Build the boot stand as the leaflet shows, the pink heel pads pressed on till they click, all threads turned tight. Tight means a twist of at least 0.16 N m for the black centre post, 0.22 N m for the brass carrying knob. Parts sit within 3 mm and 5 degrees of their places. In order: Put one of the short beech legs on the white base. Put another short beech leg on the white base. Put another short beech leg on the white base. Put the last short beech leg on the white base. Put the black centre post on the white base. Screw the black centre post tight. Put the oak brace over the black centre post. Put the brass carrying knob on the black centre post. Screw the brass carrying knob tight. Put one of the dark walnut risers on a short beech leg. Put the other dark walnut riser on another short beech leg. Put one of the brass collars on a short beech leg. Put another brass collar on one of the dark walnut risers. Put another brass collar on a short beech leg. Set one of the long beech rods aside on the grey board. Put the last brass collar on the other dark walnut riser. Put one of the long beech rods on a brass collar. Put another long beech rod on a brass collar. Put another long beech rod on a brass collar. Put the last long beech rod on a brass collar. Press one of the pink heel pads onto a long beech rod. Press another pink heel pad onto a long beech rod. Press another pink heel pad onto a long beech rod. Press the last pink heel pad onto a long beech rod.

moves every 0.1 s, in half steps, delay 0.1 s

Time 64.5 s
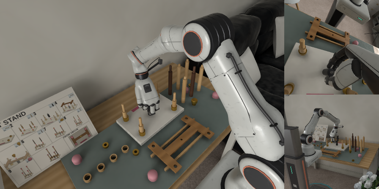C540 R495668424486595529539533414029t521540677i534590678m508590678r486561580l469559572e537546355

R507498504501416498500
R506498506501404498500t500499500m500503500r500499502l500499502
R504498505501396498500i500501500m500501500r500500505l501497507
R503498506501396498500r500498505l501498505
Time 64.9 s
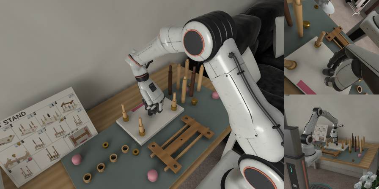C540 R496668424470594514584534457034t521538677i534593678m508594678r486560581l469558573e537543351

R502496508501396498500t500501500i500501500r500497509l501497505
R501498507503396499500m501500500l501499506
R499498506503394499500r500499507
R497496505503398499500r500500503l500501504
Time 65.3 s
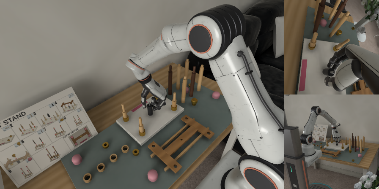C540 R496668424468594489589534531034t521539677i534594678m509594678r486557591l470555581e540538347

R497496505502398501500r500500502l500500502
R498498504502398501500
R498498504502406501500l501500501
R495496502502414501500
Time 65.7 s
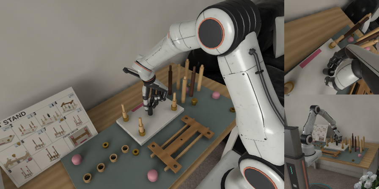C540 R496668424486594470541534585034t521539677i534594678m509594678r486557593l469555584e544535344

R495496502504422502500
R498496499503430504500
R498496499501436503500
R497498501501438503500
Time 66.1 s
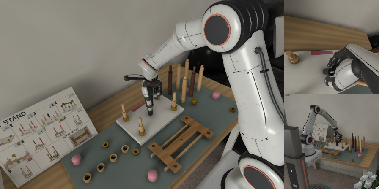C540 R495668424505594468487533594034t521539677i534594678m509594678r486557594l470555585e546534344

R496498498501438503500
R497498496501440503500
R497496496501440503500
R499498497499440502500
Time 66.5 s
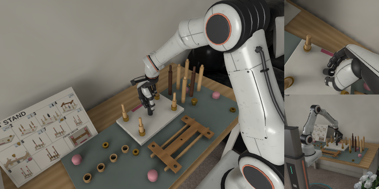C540 R495668424520595475445532577034t521539677i534594678m509594678r486557594l470555585e547535346

R499498497498440504500
R497498496498438504500
R498498495499436502500
R498498495497432501500
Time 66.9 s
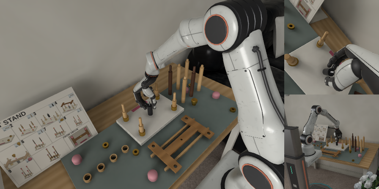C540 R495668424530595487415532542034t521539677i534594678m509594678r486557594l470555585e547537349

R501500494497428501500
R501500494497420501500
R502498492497414501500
R502498492497418501500
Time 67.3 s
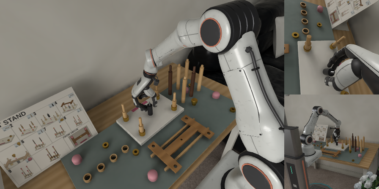C540 R495668424533594503406533496034t521539677i534594678m509594678r486557594l470555585e546539352

R503498495497436501500
R502500496497460501500
R501500498497482501500
hold
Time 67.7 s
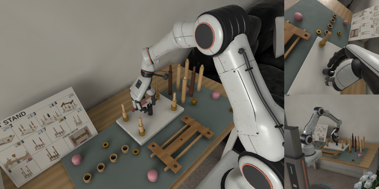C540 R495668424527595518419532452034t521539677i534594678m509594678r486557594l470555585e544542355

hold
hold
R501498498500502500500t500505500i500497501m500495500
R501498498500504500500t500506500i500496500m500494500
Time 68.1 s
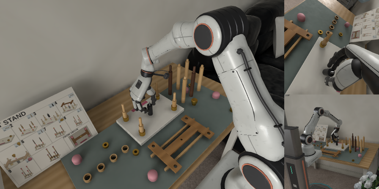C540 R495668424527595518420532450032t521540677i534593678m509593678r486557594l470555585e544543356

Ri500495500m500494500
R503498499500502500500t500500499i500494500m500494500
R503498499500502500500i500495500m500499499
R503498499500504500500t501505499i499499499m500497498
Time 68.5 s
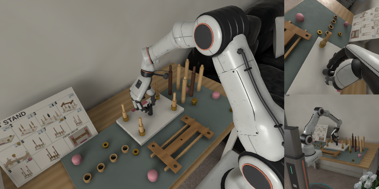C540 R495668424527595517418532452027t521540677i534588679m509589679r486557594l470555585e544542356

R502498501501504498500t501512498i499498499m499495498r500500498l500500498
R502498501501508498500t502517496i499495498m499492497r500500496l501500496
R500498500500526500500t501512497i499495498m499492497r500500496
R501498503500546500500m500492497r500500496l501501496
